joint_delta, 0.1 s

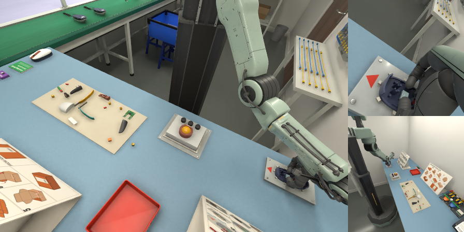R joints -31 42 49 32 -108 -115, 515 368 20, 1 -1 -100, -88 48 -2, 9, tips 22 36 129, 23 76 131, 8 53 86, -13 49 77. Torso joints 650. Base. Camera 766 -152 621, -64 6 -76, -4 99 11

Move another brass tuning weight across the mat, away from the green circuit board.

R500498525504480513499t500500500i500499500m500500503r500500503 B500500500
